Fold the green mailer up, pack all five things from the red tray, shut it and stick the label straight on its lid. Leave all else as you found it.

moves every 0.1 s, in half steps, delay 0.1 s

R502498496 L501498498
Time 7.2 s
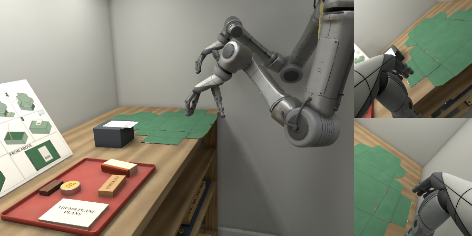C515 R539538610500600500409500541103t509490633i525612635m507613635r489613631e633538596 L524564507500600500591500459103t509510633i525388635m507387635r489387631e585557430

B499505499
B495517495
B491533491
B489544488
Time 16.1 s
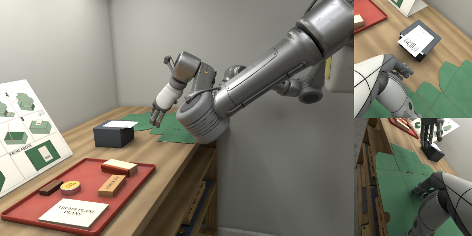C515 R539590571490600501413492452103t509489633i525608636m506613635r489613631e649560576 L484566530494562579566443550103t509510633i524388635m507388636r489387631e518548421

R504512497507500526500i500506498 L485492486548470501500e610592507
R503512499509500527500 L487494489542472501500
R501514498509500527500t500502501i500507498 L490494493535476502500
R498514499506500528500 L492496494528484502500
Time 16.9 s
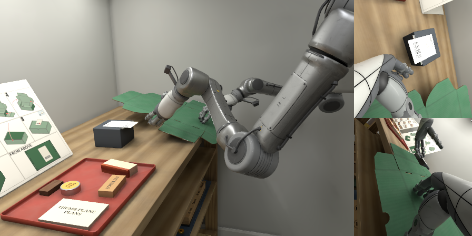C515 R539593571454588511421465450103t508487632i525615634m507613635r489613631e665568564 L478561527467518593553422534103t509510633i524388635m507388636r489387631e544570420

Rt501505502m499499501
hold
Rt501506502
Rt501506502
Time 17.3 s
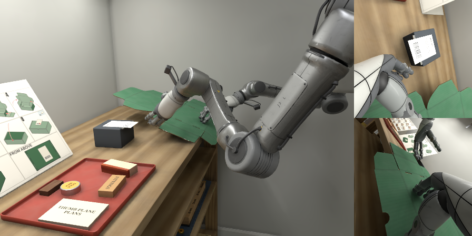C515 R539593571450585513422462450103t508488632i525613634m507613635r489613631e667568562 L478561527467518593553422534103t509510633i524388635m507388636r489387631e544570420

Rt501506502
Rt501507502i500499501 L499500497
Rm498498501
Ri501498501
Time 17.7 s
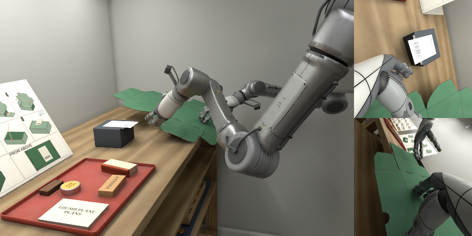C515 R539593571450586513422462450103t509488633i525613635m507613635r489613631e667568562 L478561527467518593553422534103t509510633i524388635m507388636r489387631e544570420

hold
Rt501508502
hold
L495506515503504499500
Rt501509502m499497500 L486514538506512496500
Rt501509503 L480518555508518493500
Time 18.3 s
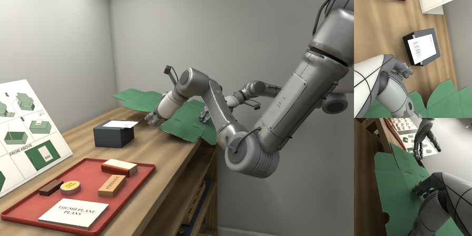C515 R539593571450586513422462450103t509488632i525613635m506614636r489613631e667568562 L478561528468518593553422533103t509510633i524388635m507388636r489387631e544570421

Ri500498500 L476522562509520491500e466474524
Rt501510503 L475524565510522494500
L474524563513524495500
L474520557519524498500
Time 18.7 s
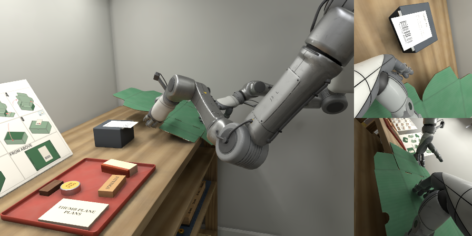C515 R539593571450586513422462450103t509489633i525613634m506613635r489613631e667569562 L474566542483513598553417520103t509510633i524388635m507388636r489387631e538566426

Rt501510503i499497501m499496501 L474516549521522503500
Ri499496501 L477514538522518506500
R496504500499498497500i499494502 L480512528520514505500
R494500499494498477500t501510503i500493502e464492524 L486504515513508504500
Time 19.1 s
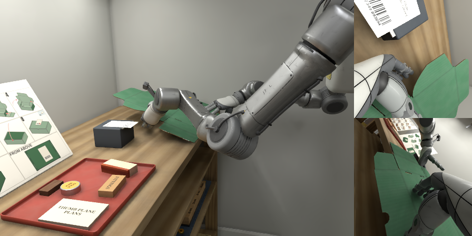C515 R539593571450586513422462450103t509489633i525612634m506614635r489613631e667569562 L470570554499498600555417499103t509510633i524388635m507388636r489387631e533561430

R494494499485498448500i500492502 L494500504
R491492500483500436500m500496501
R493494501483500438500i500492502
R499504497486508455500i500491502m501496502 L504494497499502506500
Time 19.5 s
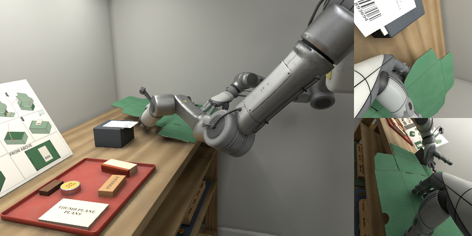C515 R538591571481598503414485452099t509494634i524608636m505613634r489613631e651561575 L468571556503492600557418492103t509510633i524387635m507388636r489387631e532560431

R504516491493518474500t500502500i500493501 L511486496502506514500i501501500
R509520478498536486500t500499500i500494502e492532462 L531482495507528530500i502502501e458476455
R510522467499552488500t500497499i500496501m501495503e500550437 L550482493512554544500
R506522470500546491500t499496499i500496501 L541490489509552536500m499500500
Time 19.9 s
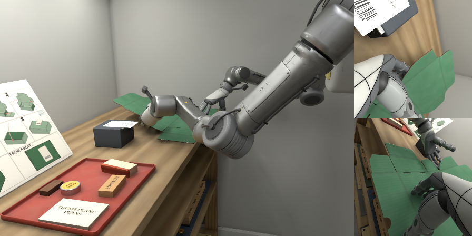C515 R539590569493600498407493465095t510497635i524603637m506615635r489613631e649563573 L471569556513491599565425485103t509510633i525384634m507387635r489387631e529558427

R503522481502528492500t499495498i501499499 L523500489504534520500i500506502m499501500
R505522489502514492500t499495499i502505499m500494502 L518502495498526513500i499507502m499502500
R506522492500510491500t499496499i502509498 L522500504497524510500
R504522491500512491500i503512497 L516500499497520512500i499507502
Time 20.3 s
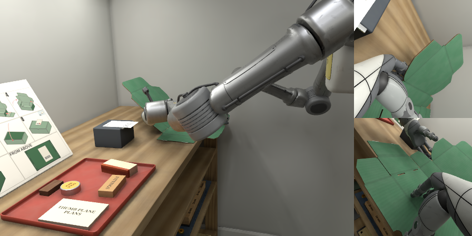C515 R539590566491600500401491488097t509492633i523598638m507613636r489613631e650570564 L479568554542492590570440462103t509510633i526385634m506387635r489387631e510539419

R503522488499516493500i503513497m499493501 L510500489495524515500i499506502
R502522483500522496500i503515495 L520500487493536519500i499506502
R502528483499522506500i503514495m499492500 L532498489492548530500
R505536485500520522500i502509496m499492501 L546502487491556545500i499507502m501500500
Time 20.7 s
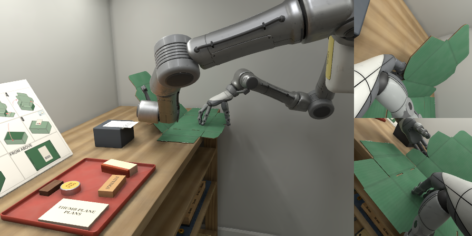C515 R539591564489599500401489500103t509489633i525609636m507614635r489613631e651573557 L482569553559499581568446450103t509510633i525386634m506387635r489387631e500510430

R507542490502514532500i501508497 L554502484492554556500
R505542494504508538500 L557504483495546564500
R504538497505502531500i500505498 L548506484498534559500
R501530498503500521500i499499500 L536508486499526547500
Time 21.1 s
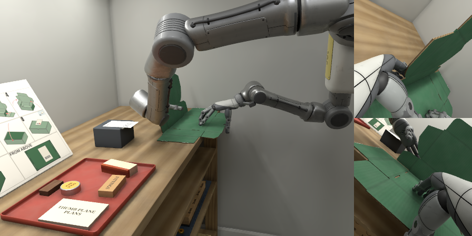C515 R538596562463593504408462510103t509489633i526615634m507614634r489613631e663580540 L493571548578531555563470428103t509510633i525388635m507387635r489387631e499499436

R500526500501500516500i499497501m500491502 L528512489499522538500i499506501
R497524501500500513500i499497501m500490502 L526512493498520535500
R500520500500500509500i499498501 L521508494497516523500i499506501
Rm500490503 L511504496499508511500i499509503
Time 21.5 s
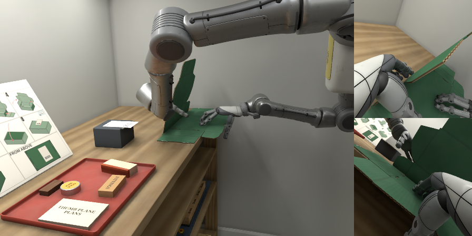C515 R538599562446584506417446509103t509489633i526614634m506614635r489613631e669580534 L499574546572555542556489418103t509510633i525390635m507387635r489387631e498497433

Ri498497501 Li499510503
Li499508502
Ri499496501m500489502 L503500499i499505500
Ri499495502 Li499503500
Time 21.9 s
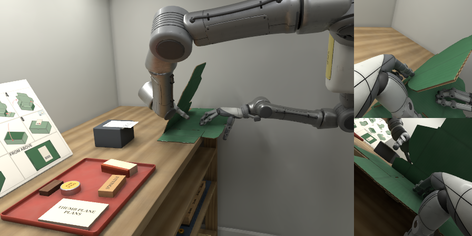C515 R538599562443582507418443508103t509489633i525614634m506614635r489613631e670580534 L500574545570559540554492416102t509510633i525395637m507387635r489387631e498497433

Rm500488502 Li499502500
R500514500497502496500 L513506495497508516500
R500520500499500502500 L531520491491522545500i499503501
R500520500499500502500i500495501 L537528489490526557500i499504501
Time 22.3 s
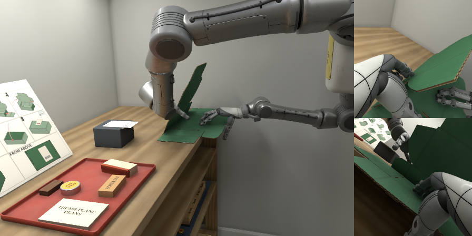C515 R537599562442582507419442509103t509489633i525614634m507614635r489613631e670580533 L501575545568563538553493415103t509510633i524394636m507387635r489387631e498496433

Ri500495502m500488501 L530528493490520553500i499505501
R500514500498500495500i500494502m500487501 L522528495492514547500i500505501
R500514500 L522534495493514546500
Ri500493502m500487502 L521532497493510532500
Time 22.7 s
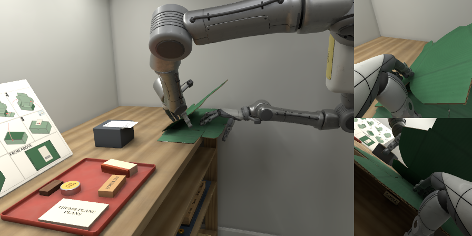C515 R537600562439579507421439508103t509489633i525614634m506614635r489613631e670580533 L505580543542587525540507409103t509510633i524393636m507387635r489387631e497497430

Ri500493502m500487502 L518526500i499509502
L514520503
L513518504i500511502
Ri500493502
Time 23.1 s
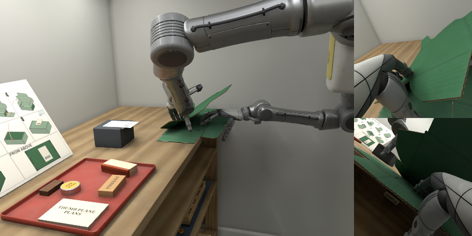C515 R537600562439579507422439508103t509489633i524613634m506614635r489613631e670580533 L506582542529593524536513408103t509510633i523391635m507387635r489387631e498501428

Rm501486502 L513518504i501512503
Ri500492502 L513518504491504496500i501513503
Ri501492502 L513518504i501512503
L515518505i502509502
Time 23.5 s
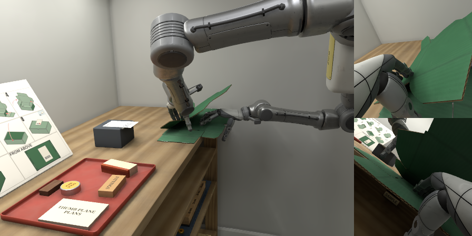C515 R537600562439579507422439508103t509489633i524613634m506613635r489613631e670580533 L506582543529593524536513408103t509510633i523393636m507387635r489387631e498501429

hold
L517518506
Ri500491502
Ri500490503 L517518506492504494500i503507501
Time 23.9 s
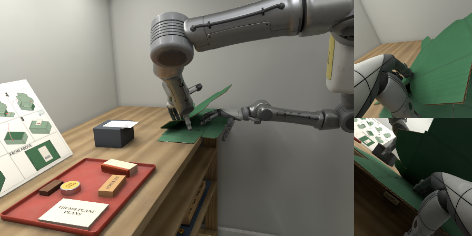C515 R537600562439579507422438509103t509489633i525613634m506613635r489613631e670580533 L506582543529593524536513408103t509510633i523394637m507387635r489387631e498500429

Ri500489503 L517518506
Ri500487503
Ri500486503
Ri500486503 L517518502i504507502
hold
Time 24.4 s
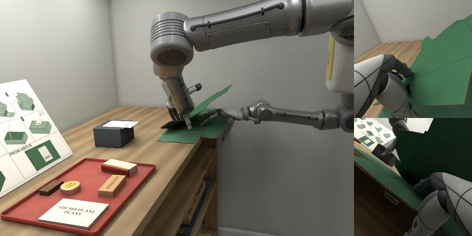C515 R537600562439579507422438509103t509489633i525612635m506612635r489613631e670580532 L506582544530592524537512408103t509510633i523395636m507387635r489387631e498500430

L515518501492506498500i504508502
Li503509502
L517518502
hold
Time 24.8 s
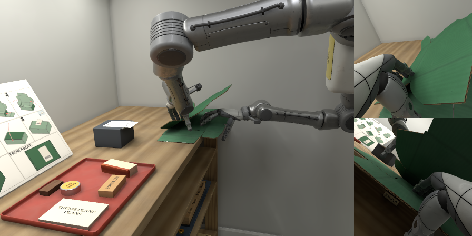C515 R537600562439579507422438509103t509489633i525611635m506612635r489613631e670580532 L506582543529593524536512408103t509510633i525393636m507387635r489387631e498500429

L516520499
hold
Li502510502
Rm501488501 L515518501494504499500
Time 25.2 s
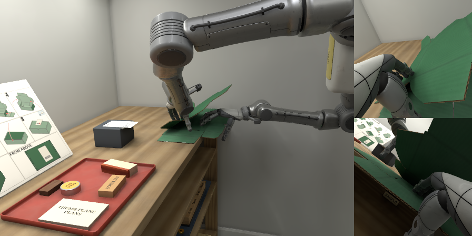C515 R537600562439579507422438509103t509489633i525611635m506612635r489613631e670580532 L506582543529593524536512408103t509510633i525392636m507387635r489387631e498500429

L514520498
L514518498493504496500
Rm500489502 L504504502495500473500
L488484505500492436500
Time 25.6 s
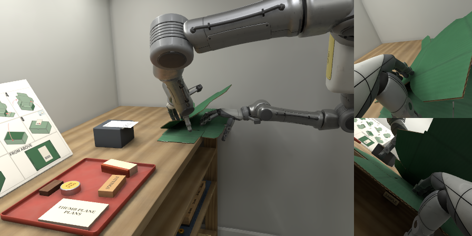C515 R537600562439579507422438509103t509489633i525611635m507612635r489613631e670580533 L506582542530592525537513408103t509510633i526391636m507387635r489387631e498501428

R504512500498500486500 L473468509505482418500i500511502
R504506500497500474500 L464458514507472421500
R504498500495500460500i499486503 L460464514507466428500i499505501
R505492498495500451500 L457476515505464431500i499503501
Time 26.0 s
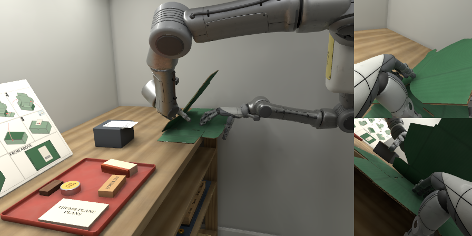C515 R537599562446584506417445509103t509489633i526611635m507613635r489613631e669581533 L501575545569562537552492415099t509510633i526401638m507387635r489387631e498494434

R504492500494500453500 L454486516501466434500i498502501
R504496500494500462500i499488503 L457496515499468439500i499492498
R504500500495500469500 L461502512499468444500i499487497
R504502500497500470500 L464502509500470445500i500488497
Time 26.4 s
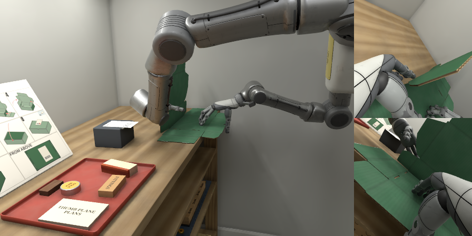C515 R538594562468595504406468510103t509489633i525609636m507613635r489613631e661579542 L492571549579525556561464430100t509510633i525400638m507387635r489387631e500498439

R504504500497500474500 L475500506500478460500i500490497
Ri499490502m499489501 L490502502500488482500
L499498502500496496500
L503498499
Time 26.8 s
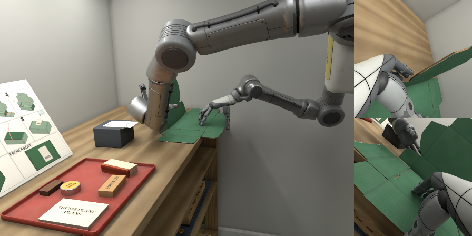C515 R538593562477597503403477510103t509489633i525607636m507612635r489613631e656578547 L487571551575506566560449438103t509510633i524391636m507387635r489387631e501503440

Ri499492501 Lt500498500m500501500
R509502500497500487500 L500502491496492503500t501494501i501501500m500504501r500504500
R513480500498500481500 L498504481491482505500t501491500i501504499m500508500r500507500
R511472501499498479500i499492502 L498502477487478505500t502490500i500506499m500510500r500510500
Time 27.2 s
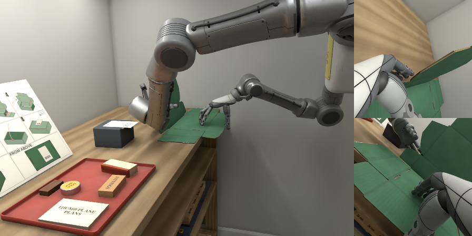C515 R539592562481598502402480510101t509489633i524604637m506609636r489613631e655578548 L487571550572509569563449441098t509506634i525393637m507390636r489389631e501503438

R501472503499494484500i500498501m500500501 L499500479489480504500t502490500i500506499m500511500r500510500
R496476505498490490500i501510498m500508499 L500500482492484503500t502490500i500507499m500510500r500511500
R496480507499490493500i501512497m501509499 L511504487492488503500t502490500i500509500m500510500r500510500
R496482507501490494500i501510497 L514502489492488503500t502490500i500510500m500510500r500511500
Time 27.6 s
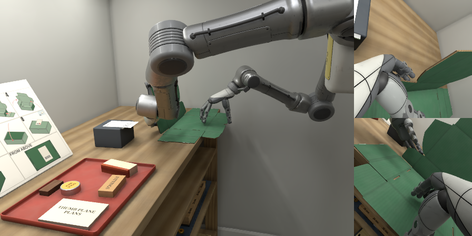C515 R540587563490599501401490505101t509489633i524605637m506608636r489613631e650574556 L485572547561516577571447455073t512493634i525402635m507404635r489403631e498505425

R497482505501490494500m500503499 L504500482492486503500t501496500i500506500m500505500r500505500
R493482505499488493500 L494498475489482504500t501496500i500505500m500505500r500505500
R477488520500472496500i500501500m500501500 L500498469483472507500i500505500m500504500r500504500e552606461
R460496536502452496500e458452564 L501504458478458514500t500494500m500503500e564612465
